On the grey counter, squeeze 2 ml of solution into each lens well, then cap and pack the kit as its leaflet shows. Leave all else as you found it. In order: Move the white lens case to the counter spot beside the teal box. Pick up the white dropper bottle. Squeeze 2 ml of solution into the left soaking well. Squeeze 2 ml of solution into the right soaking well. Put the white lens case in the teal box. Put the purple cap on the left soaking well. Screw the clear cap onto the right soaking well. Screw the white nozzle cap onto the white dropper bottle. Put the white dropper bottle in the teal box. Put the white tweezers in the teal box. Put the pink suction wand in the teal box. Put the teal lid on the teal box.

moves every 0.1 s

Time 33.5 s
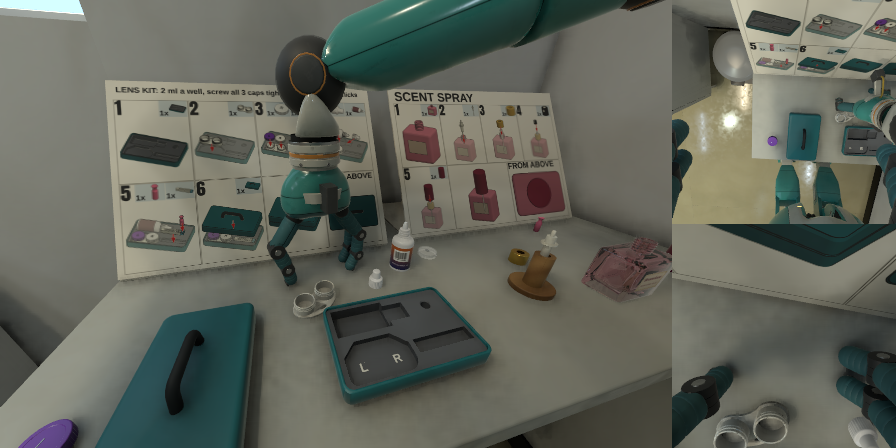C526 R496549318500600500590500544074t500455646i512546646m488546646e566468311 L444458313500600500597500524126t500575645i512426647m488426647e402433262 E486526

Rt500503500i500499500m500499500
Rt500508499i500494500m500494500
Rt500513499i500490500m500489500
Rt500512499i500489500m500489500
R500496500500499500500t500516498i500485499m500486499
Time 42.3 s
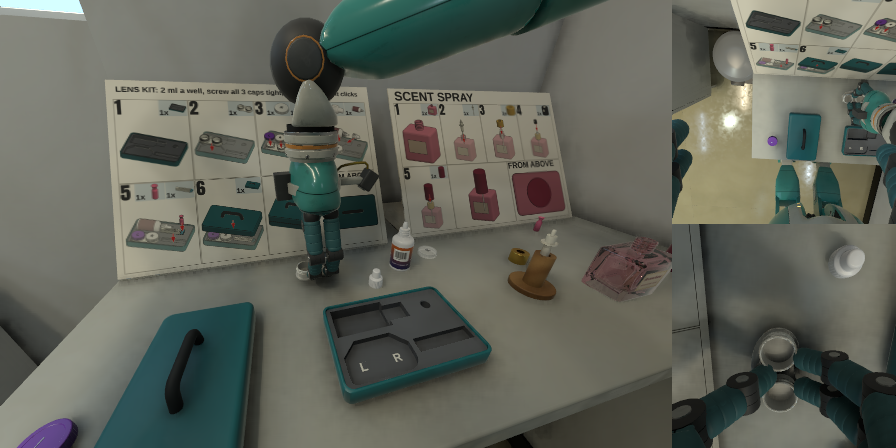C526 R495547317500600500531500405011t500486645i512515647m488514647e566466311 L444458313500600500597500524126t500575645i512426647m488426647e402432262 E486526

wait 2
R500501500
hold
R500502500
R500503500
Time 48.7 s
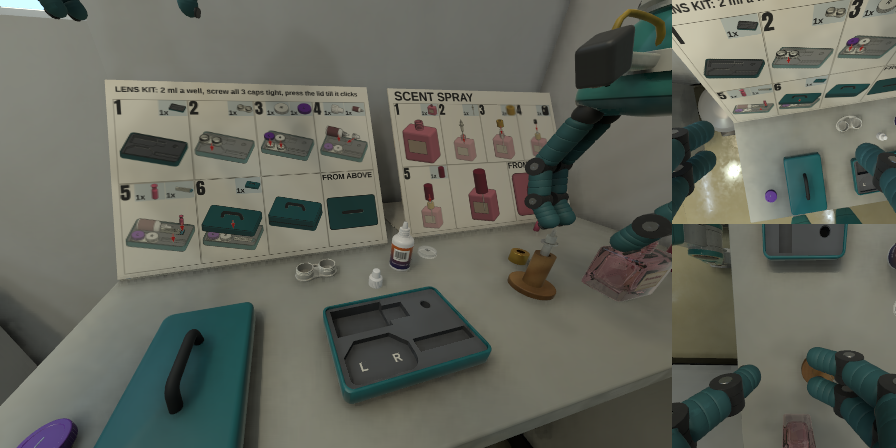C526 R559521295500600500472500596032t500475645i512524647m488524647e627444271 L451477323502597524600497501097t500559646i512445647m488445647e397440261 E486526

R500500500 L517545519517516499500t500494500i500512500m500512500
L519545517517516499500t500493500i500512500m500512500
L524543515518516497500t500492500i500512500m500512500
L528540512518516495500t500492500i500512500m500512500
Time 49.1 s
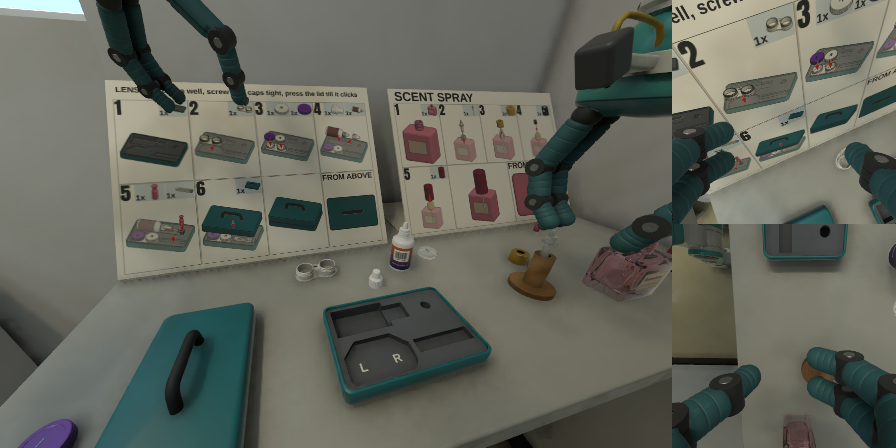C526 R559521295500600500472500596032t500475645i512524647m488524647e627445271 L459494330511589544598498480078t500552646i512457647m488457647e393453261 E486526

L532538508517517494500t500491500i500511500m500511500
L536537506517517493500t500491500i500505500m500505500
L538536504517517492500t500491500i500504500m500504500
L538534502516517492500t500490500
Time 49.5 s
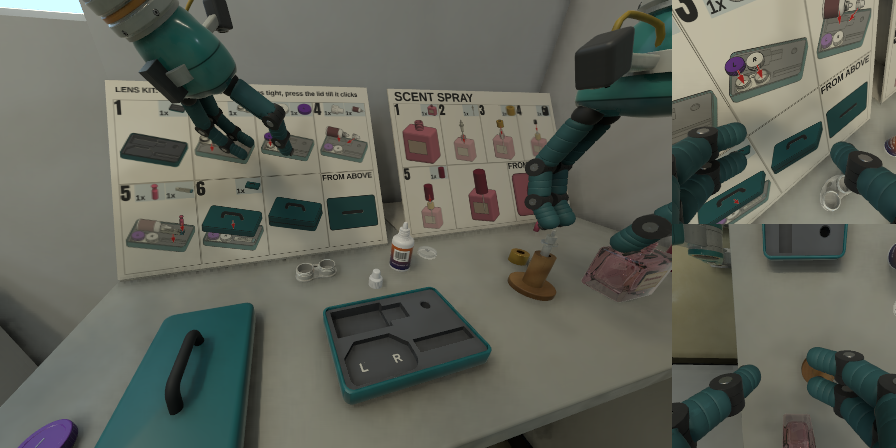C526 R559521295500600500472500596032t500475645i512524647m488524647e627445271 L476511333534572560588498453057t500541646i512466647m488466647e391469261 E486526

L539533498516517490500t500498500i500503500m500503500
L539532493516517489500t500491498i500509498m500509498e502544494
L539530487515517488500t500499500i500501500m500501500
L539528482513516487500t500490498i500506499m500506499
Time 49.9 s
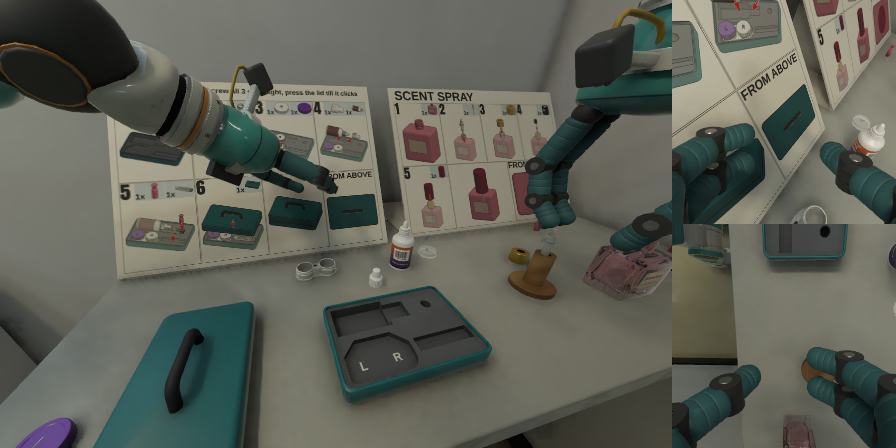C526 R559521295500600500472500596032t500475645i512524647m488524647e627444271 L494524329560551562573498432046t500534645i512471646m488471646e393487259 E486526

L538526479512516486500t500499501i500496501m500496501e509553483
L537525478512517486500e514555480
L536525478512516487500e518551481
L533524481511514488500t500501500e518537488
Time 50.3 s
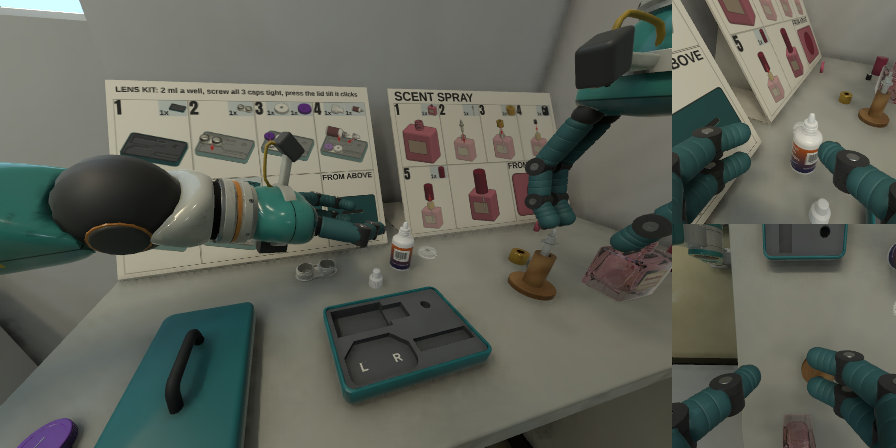C526 R559521295500600500472500596032t500475645i512524647m488524647e627444271 L510534320581527552554499416047t500533646i512468647m488468647e398509252 E486526

L523522487508510491500e515522494
L511519494504505495500
L504512497
hold
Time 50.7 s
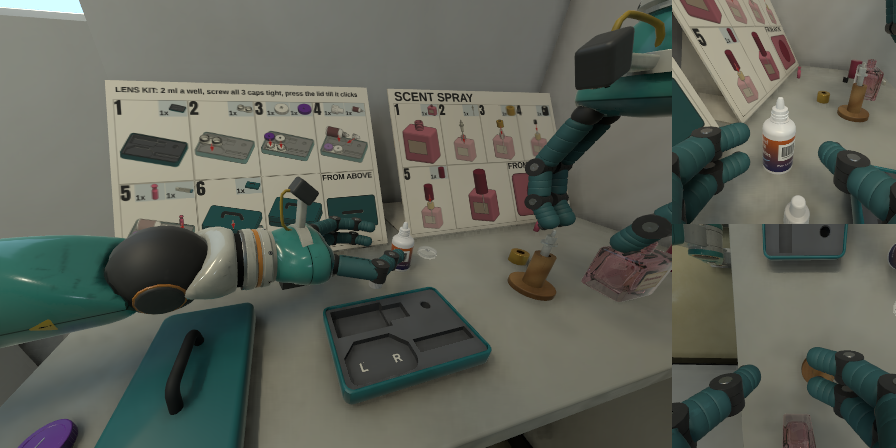C526 R559521295500600500472500596032t500475645i512524647m488524647e627445271 L515541317586519547548500412048t500533645i512468647m488468647e403516250 E486526

hold
hold
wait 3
L505508505
L510515510
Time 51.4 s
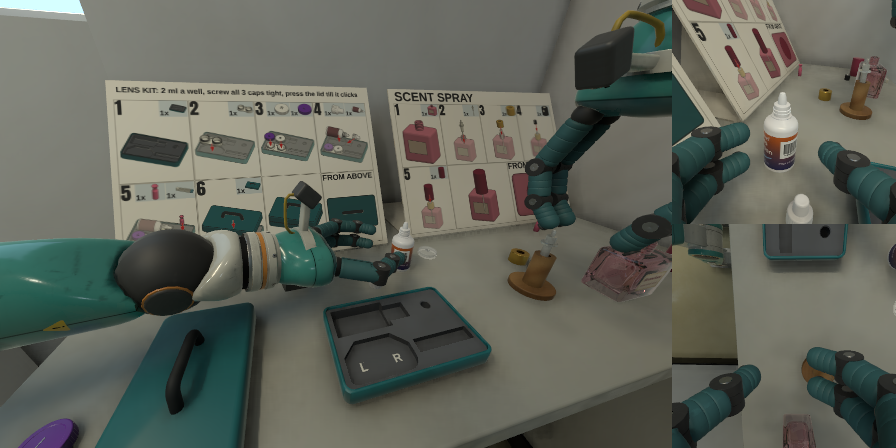C526 R559521295500600500472500596032t500475645i512524647m488524647e627445271 L516543318586519547548500412048t500533645i512468647m488468647e404516251 E486526

L515515512
L516511512
L516507510
L514504508
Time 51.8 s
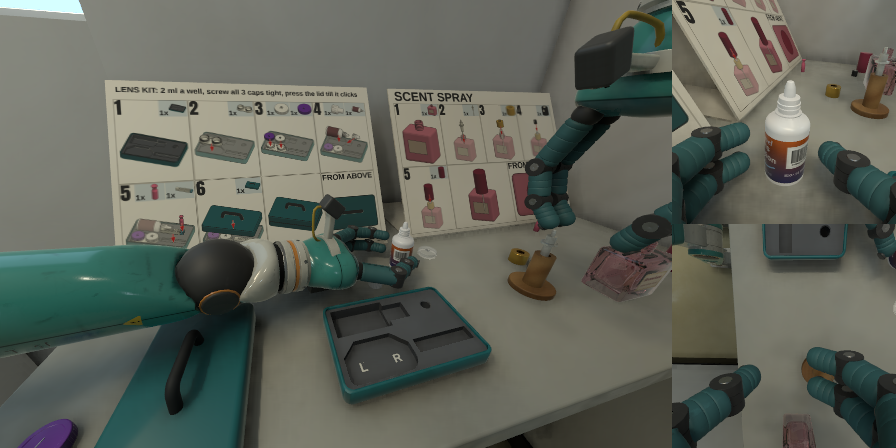C526 R559521295500600500472500596032t500475645i512524647m488524647e627445271 L523547323586519547548500412048t500533645i512468647m488468647e411517255 E486526

L509502505
hold
hold
hold
L500500500t500495500i500505500m500505500
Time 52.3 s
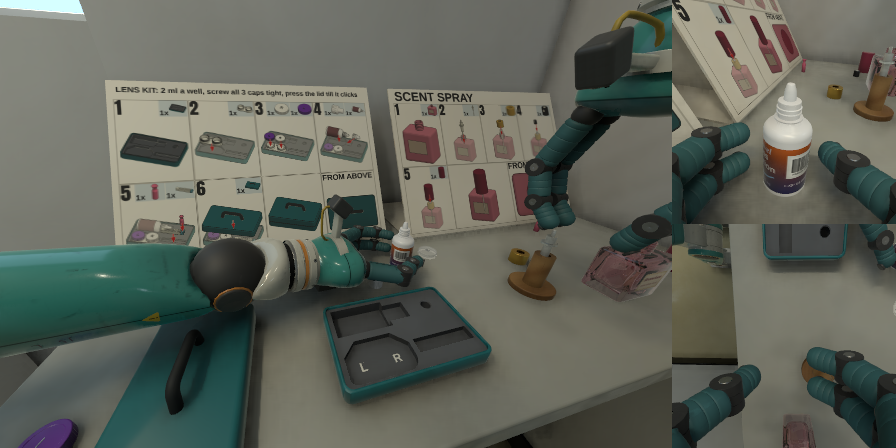C526 R559521295500600500472500596032t500475645i512524647m488524647e627445271 L524548323586519547548500412048t500533645i512468647m488468647e414517257 E486526

hold
Lt500495500i500505500m500505500
Lt500495500i500505500m500505500
Lt500495500i500505500m500505500
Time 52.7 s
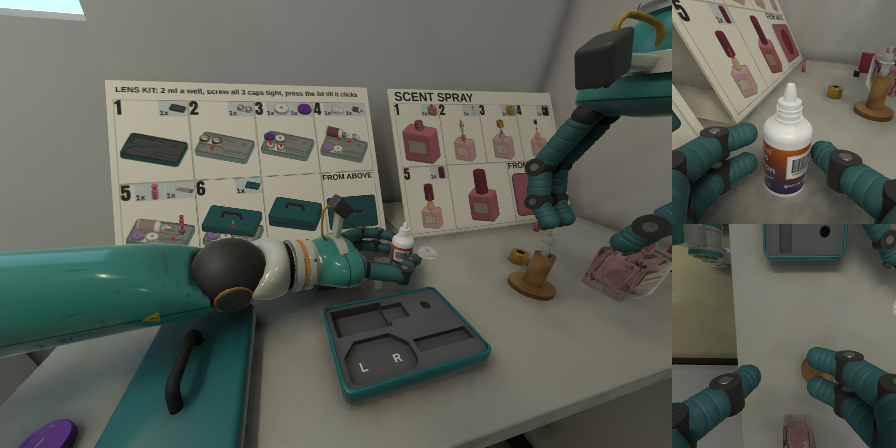C526 R559521295500600500472500596032t500475645i512524647m488524647e627445271 L524548323586519547548500412037t500528645i512473647m488473647e414517256 E486526

Lt500495500i500505500m500505500
Lt500495500i500505500m500505500
Lt500495500i500505500m500505500
Lt500499500i500501500m500501500
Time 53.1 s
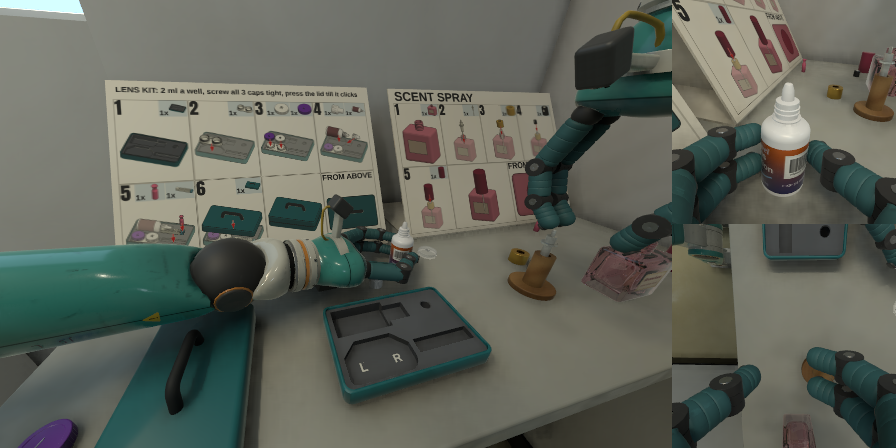C526 R559521295500600500472500596032t500475645i512524647m488524647e627445271 L524548323586519547548500412028t500523646i512478647m488478647e414517256 E486526

Lt500495498i500504498m500504498
Lt500490496i500507497m500508497
Lt500486495i500510497m500510497
hold
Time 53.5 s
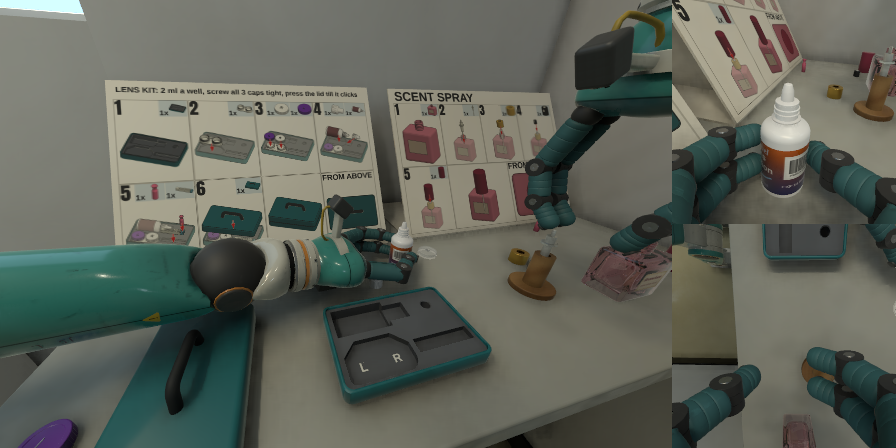C526 R559521295500600500472500596032t500475645i512524647m488524647e627445271 L524548323586519547548500412026t500522645i512479646m488479646e414517256 E486526

Li500510497m500510497
hold
hold
L498489499500501500500
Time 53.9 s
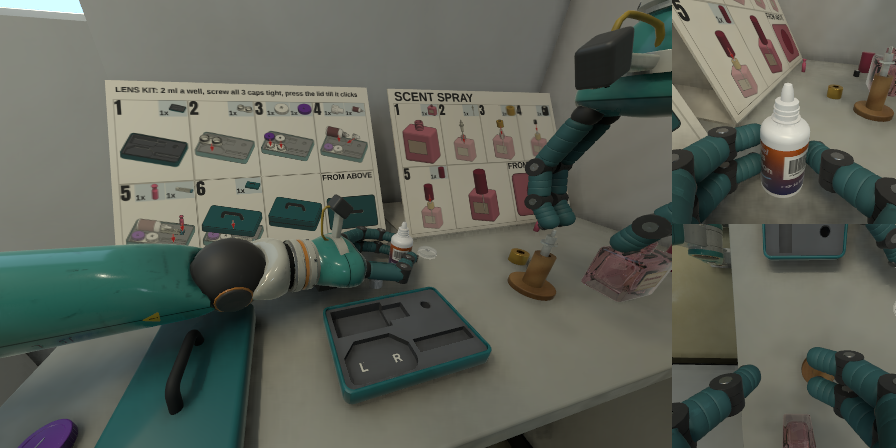C526 R559521295500600500472500596032t500475645i512524647m488524647e627445271 L524548323586519547548500412026t500522645i512479646m488479646e414517256 E486526

L493479496500502501500
L480476490500507502500
L466481483499512502500
L457485480499514503500
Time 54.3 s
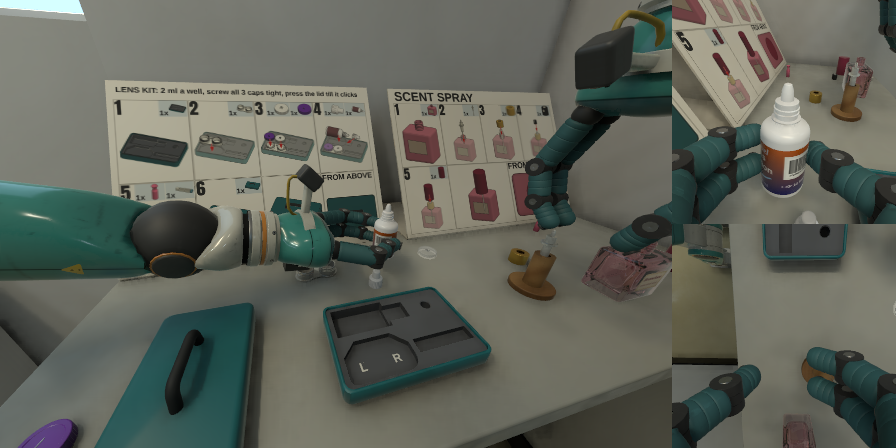C526 R559521295500600500472500596032t500475645i512524647m488524647e627445271 L514538318591522536537501407026t500522645i512479646m488479646e404501261 E486526

L454489478498515503500
L454490478498516503500e482432506
L456490479498515503500
L466493483499512503500
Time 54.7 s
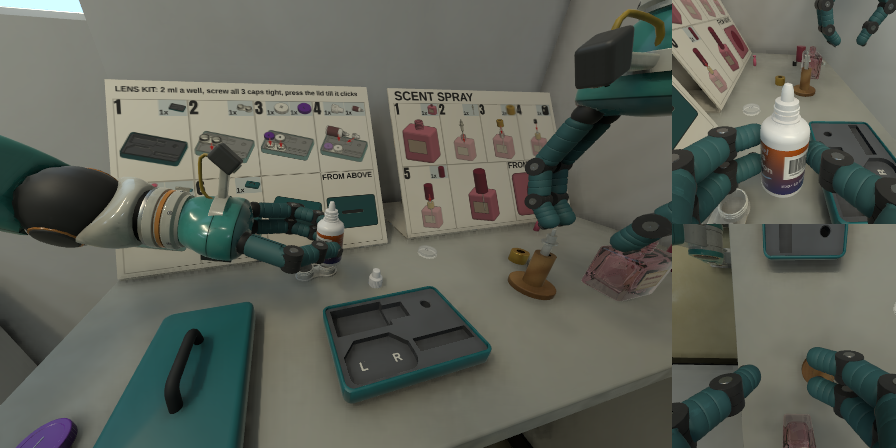C526 R559521295500600500472500596032t500475645i512524647m488524647e627444271 L496533309595526517518500402026t500522645i512479646m488479646e394474264 E486526

L476494488499509502500e499471500
L487497493499506501500
hold
hold
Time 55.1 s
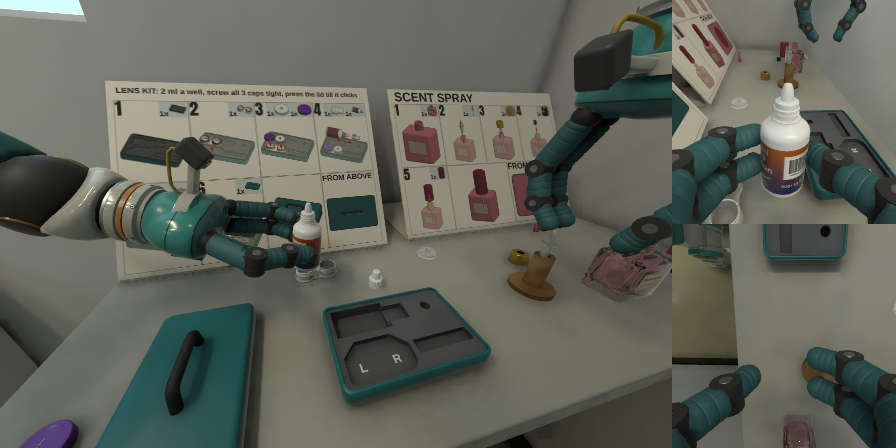C526 R559521295500600500472500596032t500475645i512524647m488524647e627445271 L491533306596527510511500401026t500522645i512479646m488479646e394466264 E486526

hold
hold
hold
hold
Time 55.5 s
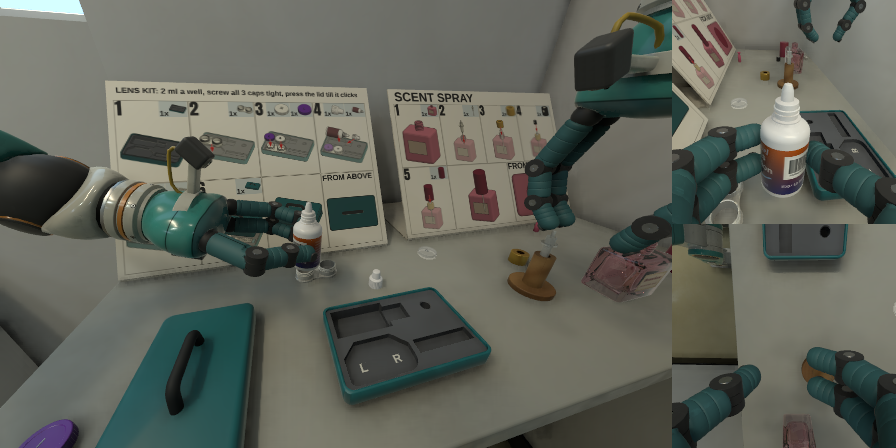C526 R559521295500600500472500596032t500475645i512524647m488524647e627445271 L491533306596527510511500401026t500522645i512479646m488479646e394466264 E486526

hold
hold
L500501501489497499500
L500501502477493498500
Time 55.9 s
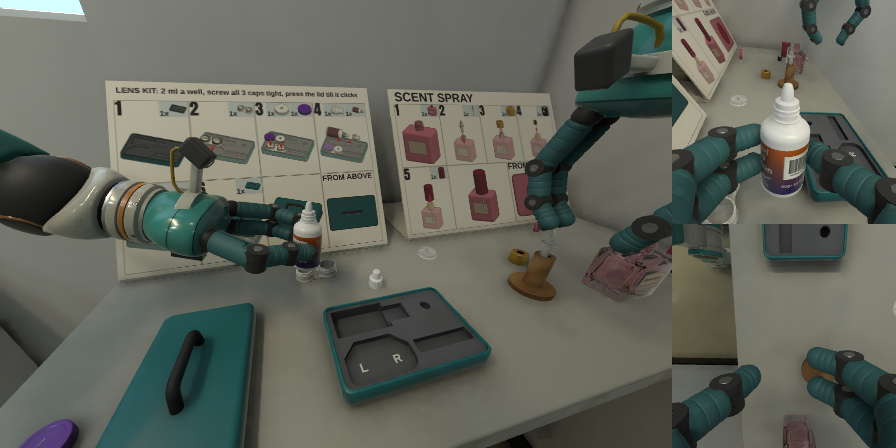C526 R559521295500600500472500596032t500475645i512524647m488524647e627445271 L491533306596528510514489402026t500522645i512479646m488479646e395466264 E486526

L499501502469491497500
L499501502466490497500
L500500501465490496500
L500500500464489496500
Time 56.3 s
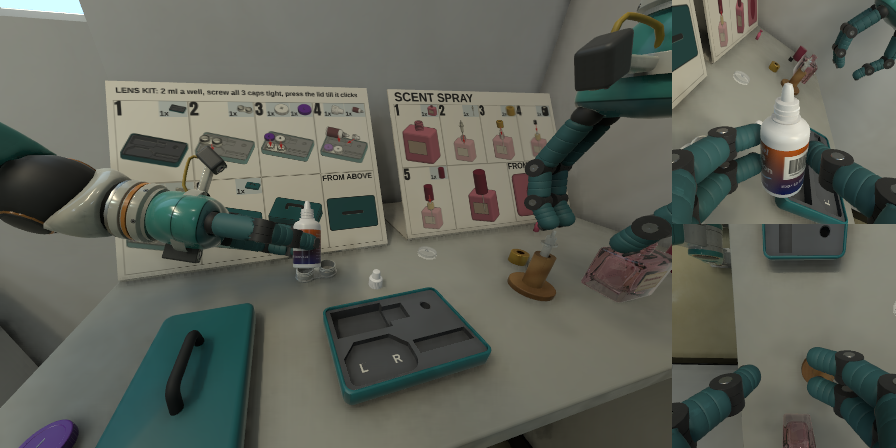C526 R559521295500600500472500596032t500475645i512524647m488524647e627445271 L491533307596527510525442422026t500522645i512479646m488479646e398462267 E486526

L500500500464489496500
L500500500465490496500
L500501500464490496500
L501500500464489497500
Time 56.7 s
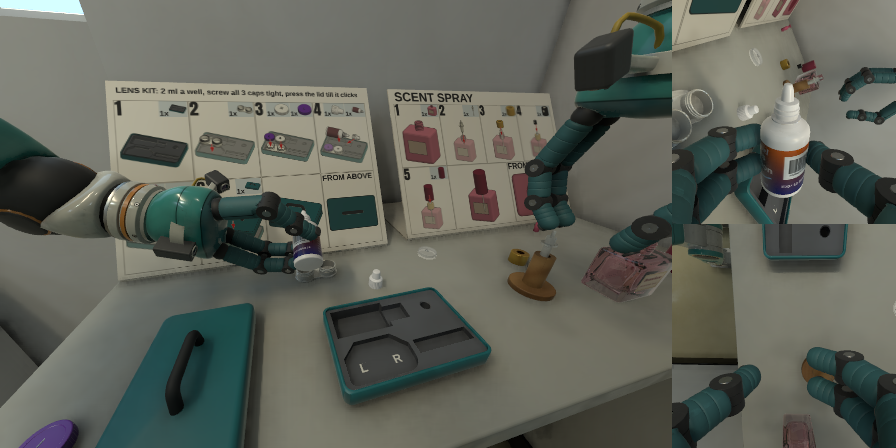C526 R559521295500600500472500596032t500475645i512524647m488524647e627445271 L491533307596527510529410467026t500522645i512479646m488479646e402459269 E486526

L503500500464489497500e505495503
L504500500464490496500
L504501501464490496500e502502502
L504499503465490496500e501501501
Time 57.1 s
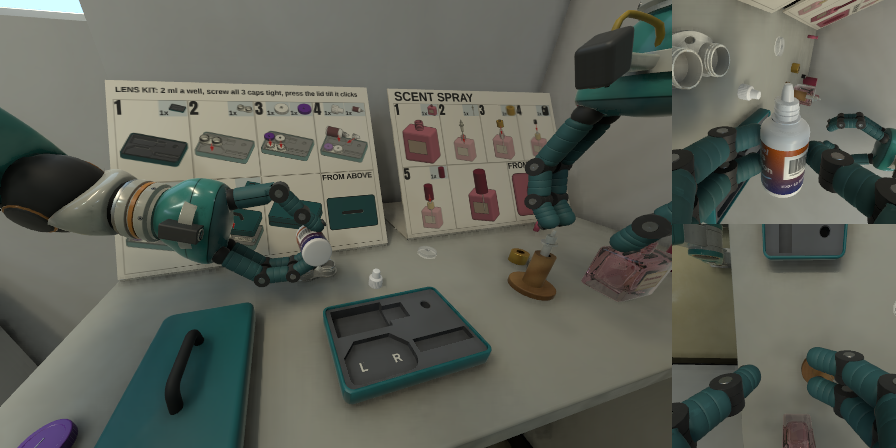C526 R559521295500600500472500596032t500475645i512524647m488524647e627445271 L493533307596528510525406522026t500522645i512479646m488479646e404457270 E486526

L503500505464489496500e502502502
L503500507464489496500e506500503
L502502509464490496500e505503503
L502502510465490496500e507502504
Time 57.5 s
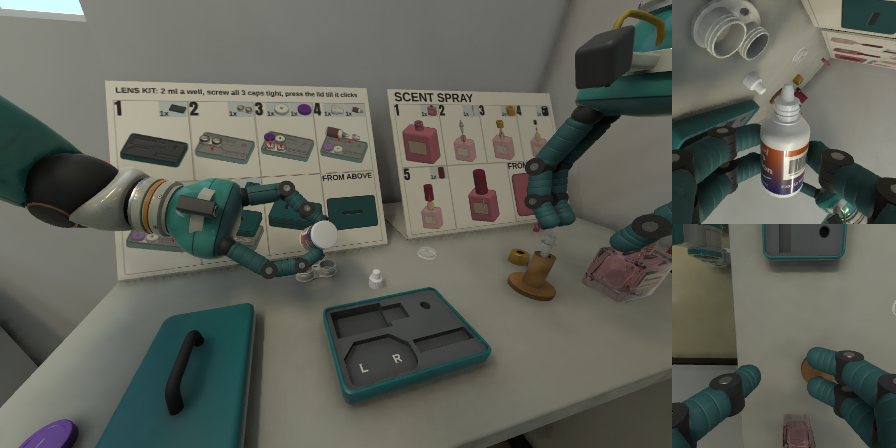C526 R559521295500600500472500596032t500475645i512524647m488524647e627444271 L494534310596527510513430570026t500522645i512479646m488479646e406458272 E486526

L501505511465490496500e507505505
L501503513464489496500e508503505
L500505513464489497500e507506504
L500504514465490497500e508505505
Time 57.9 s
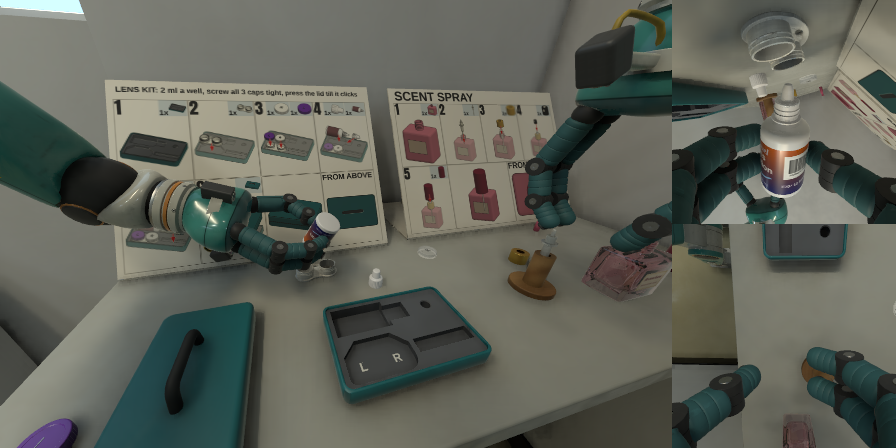C526 R559521295500600500472500596032t500475645i512524647m488524647e627444271 L494535316595528511497474596026t500522645i512479646m488479646e409460274 E486526

L499506512472492497500e507508504
L500510508479494498500e504512503
L500505505489496498500
hold
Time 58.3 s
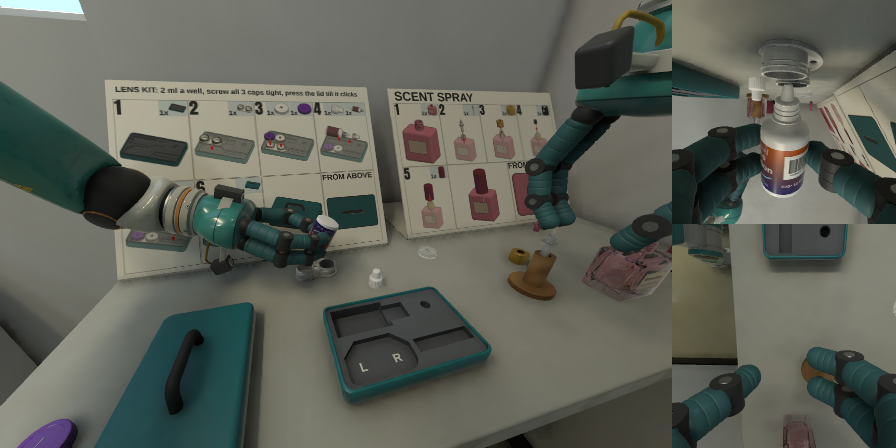C526 R559521295500600500472500596032t500475645i512524647m488524647e627445271 L494538319596527510489500599026t500522645i512479646m488479646e411464275 E486526

hold
hold
hold
hold
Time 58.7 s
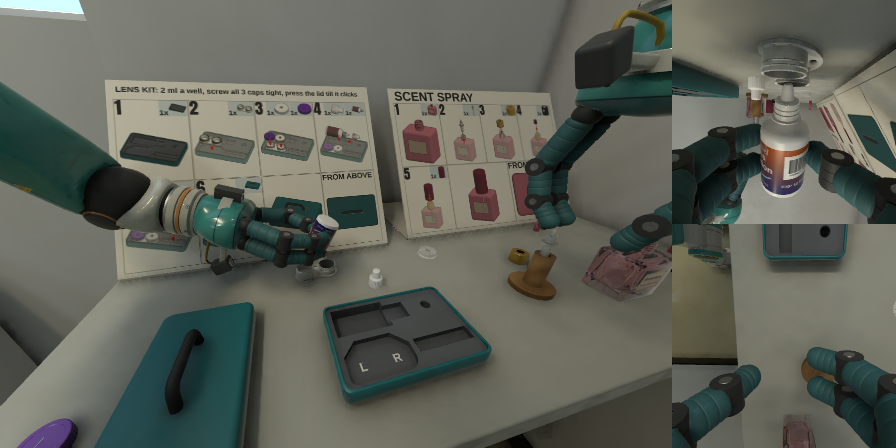C526 R559521295500600500472500596032t500475645i512524647m488524647e627444271 L494538319596527511489500599026t500522645i512479646m488479646e411464275 E486526

hold
hold
hold
hold
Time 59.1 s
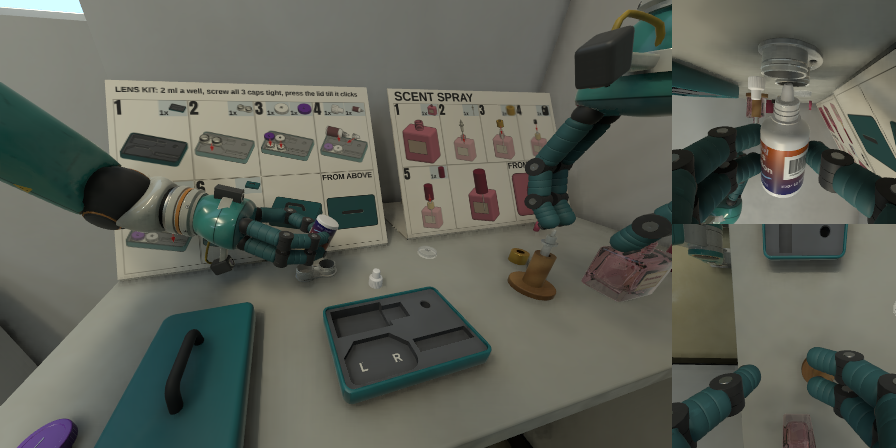C526 R559521295500600500472500596032t500475645i512524647m488524647e627444271 L494538319596527511489500599026t500522645i512479646m488479646e411464275 E486526

hold
hold
hold
hold
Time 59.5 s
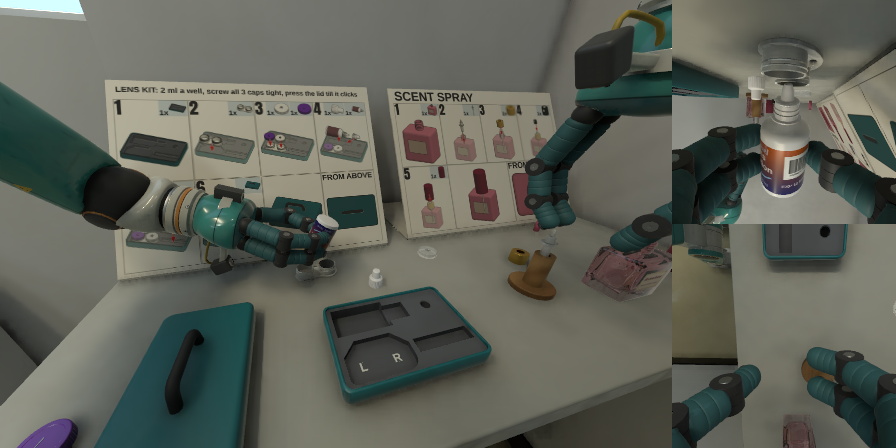C526 R559521295500600500472500596032t500475645i512524647m488524647e627444271 L494538319596527511489500599026t500522645i512479646m488479646e411464275 E486526

hold
hold
hold
hold
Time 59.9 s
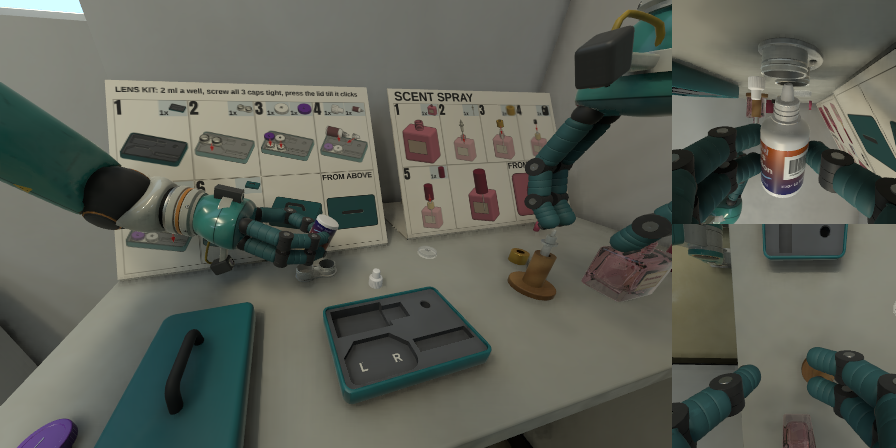C526 R559521295500600500472500596032t500475645i512524647m488524647e627444271 L494538319596527511489500599026t500522645i512479646m488479646e411464275 E486526

hold
hold
hold
hold
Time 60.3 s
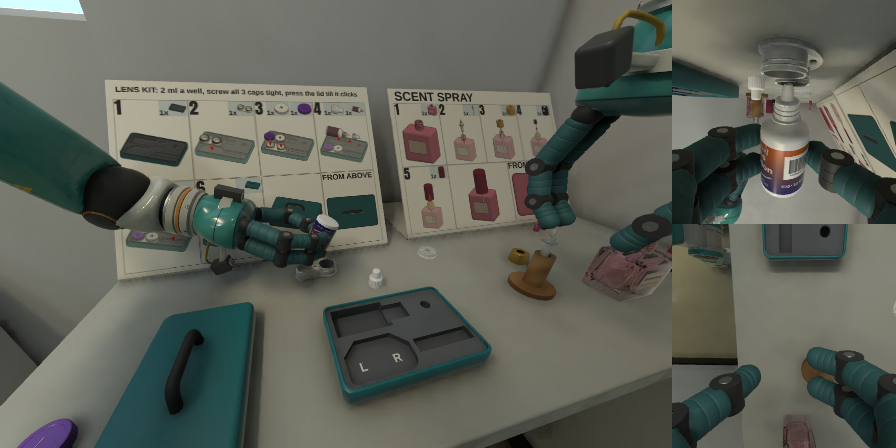C526 R559521295500600500472500596032t500475645i512524647m488524647e627444271 L494538319596527511489500599026t500522645i512479646m488479646e411464275 E486526

hold
hold
hold
hold
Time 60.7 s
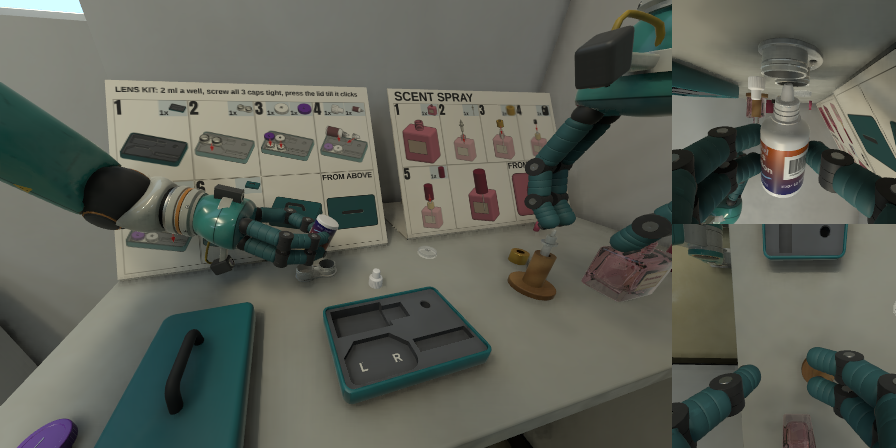C526 R559521295500600500472500596032t500475645i512524647m488524647e627444271 L494538319596527511489500599026t500522645i512479646m488479646e411464275 E486526

hold
hold
hold
hold
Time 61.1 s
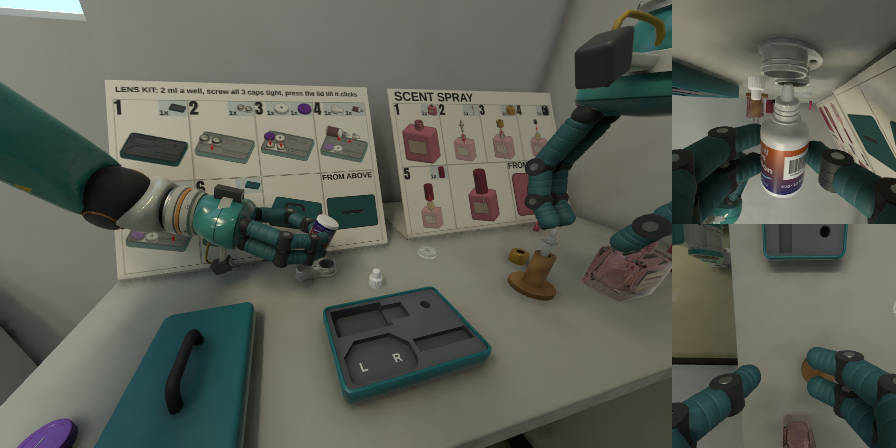C526 R559521295500600500472500596032t500475645i512524647m488524647e627444271 L494538319596527511489500599026t500522645i512479646m488479646e411464275 E486526

hold
hold
hold
hold
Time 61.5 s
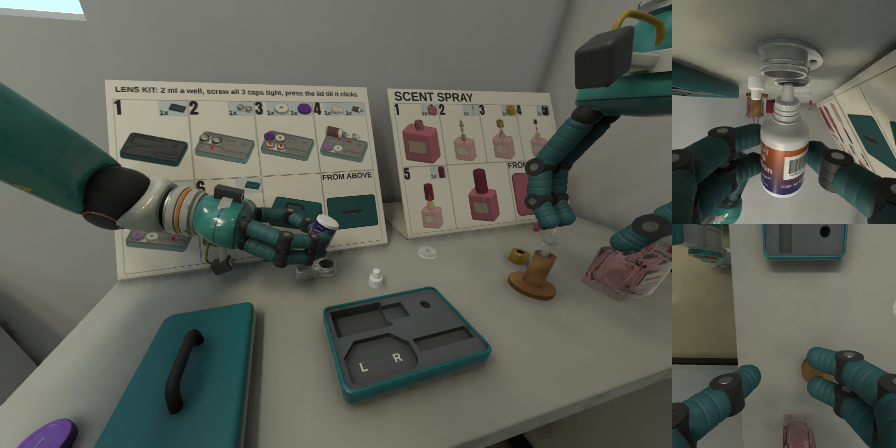C526 R559521295500600500472500596032t500475645i512524647m488524647e627444271 L494538319596527511489500599026t500522645i512479646m488479646e411464275 E486526

hold
hold
hold
hold
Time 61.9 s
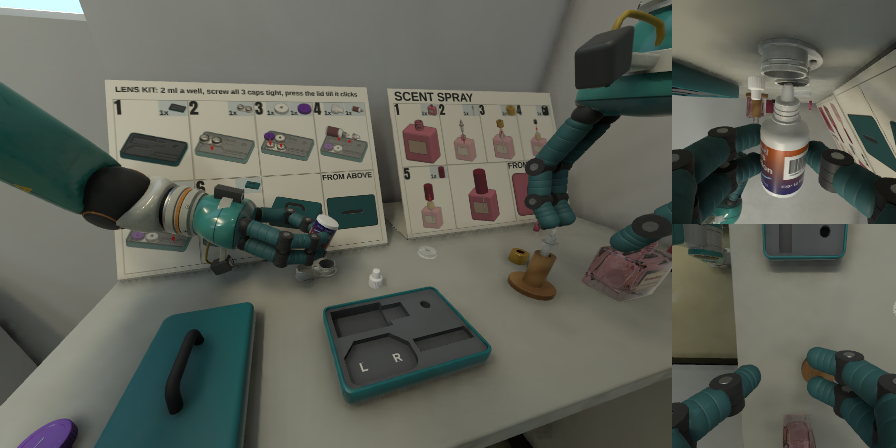C526 R559521295500600500472500596032t500475645i512524647m488524647e627444271 L494538319596527511489500599026t500522645i512479646m488479646e411464275 E486526

hold
hold
hold
hold
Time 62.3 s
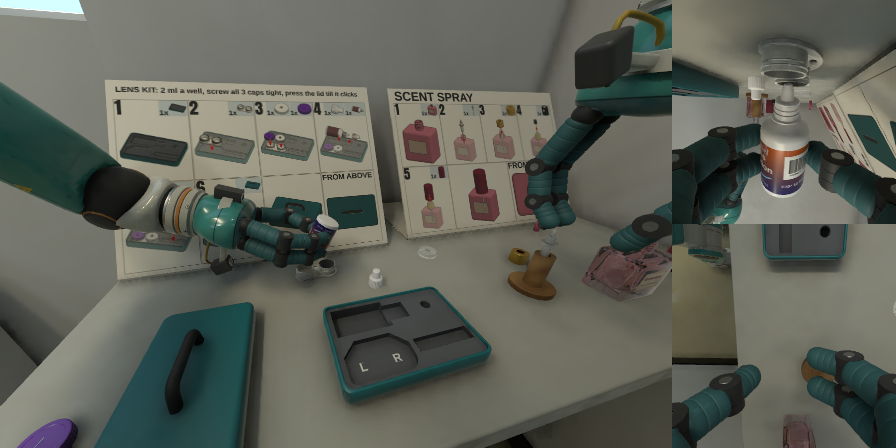C526 R559521295500600500472500596032t500475645i512524647m488524647e627444271 L494538319596527511489500599026t500522645i512479646m488479646e411464275 E486526

hold
hold
hold
hold
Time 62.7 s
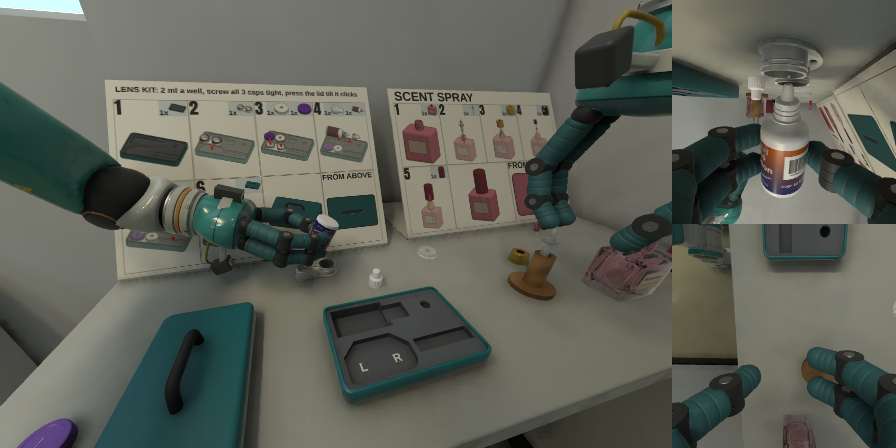C526 R559521295500600500472500596032t500475645i512524647m488524647e627444271 L494538319596527511489500599026t500522645i512479646m488479646e411464275 E486526

hold
hold
hold
hold
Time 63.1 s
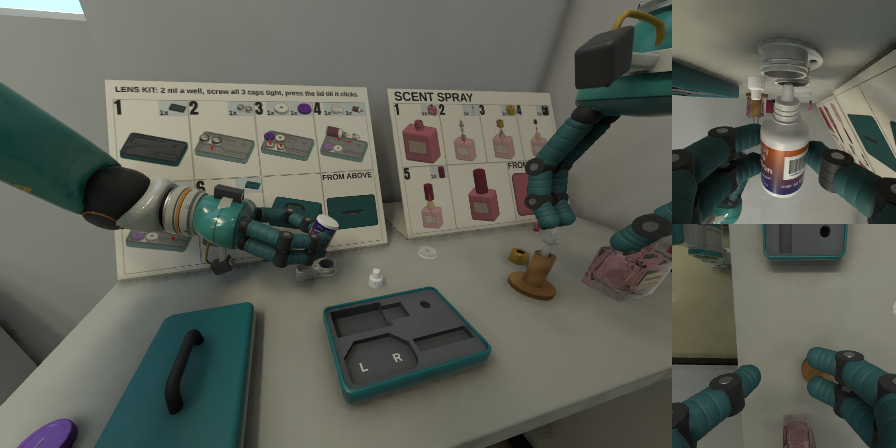C526 R559521295500600500472500596032t500475645i512524647m488524647e627444271 L494538319596527511489500599026t500522645i512479646m488479646e411464275 E486526

hold
hold
hold
hold
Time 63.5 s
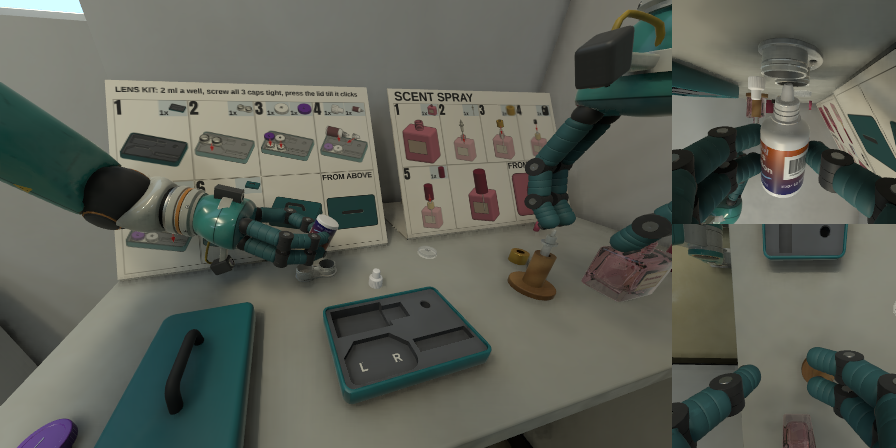C526 R559521295500600500472500596032t500475645i512524647m488524647e627444271 L494538319596527511489500599026t500522645i512479646m488479646e411464275 E486526

hold
hold
hold
hold
